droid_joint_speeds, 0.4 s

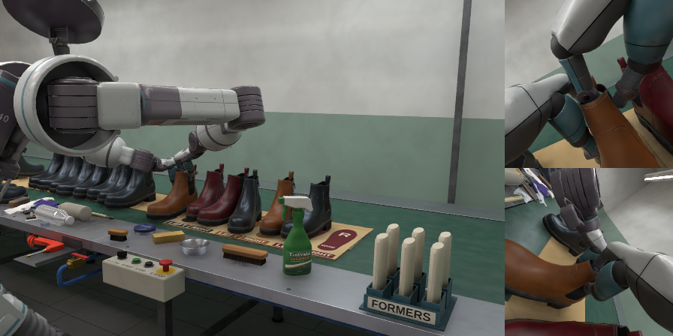R joints 119 13 -108 86 84 -16 -19, 770 270 900, 39 24 -89, -4 97 25, 1, tips 20 52 152, 30 70 154, 6 76 154. L joints 91 65 -87 110 -6 -51 103, 815 347 864, 56 -1 -83, -81 -20 -55, 119, tips 21 16 151, 30 -128 154, 6 -131 154. Torso joints 422. Base. Camera -403 -1236 1253, 71 68 -16, 69 -72 1

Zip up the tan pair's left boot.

[0.00, 0.00, 0.00, 0.00, -0.01, 0.00, 0.01, 1.00, 0.003, -0.001, 0.002, 0.000, 0.000, 0.000, 0.001, -0.003, -0.001, 0.11, 0.05, 0.02, 0.00, 0.14, 0.13, 0.07, 0.11, 0.002, -0.007, 0.000, 0.000, 0.000, 0.000, 0.000, 0.000, 0.000, 0.000, 0.000, 0.000, 0.000]
